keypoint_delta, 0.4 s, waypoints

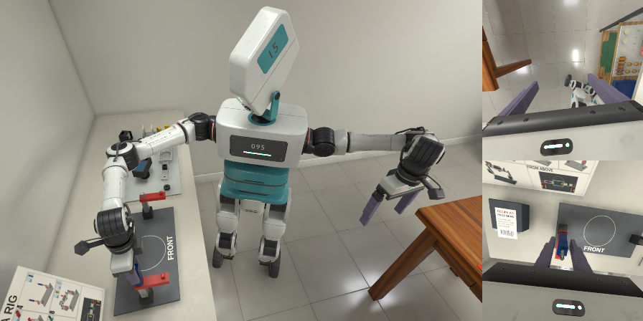R -286 778 345, -3 100 -1, -24 0 97, 38. L 467 640 480, 0 100 0, -94 0 -34, 128. Base. Camera 989, 3 67 74, 100 -4 0

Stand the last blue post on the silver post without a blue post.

R491412505499500498503501499 L500500500 B500500500
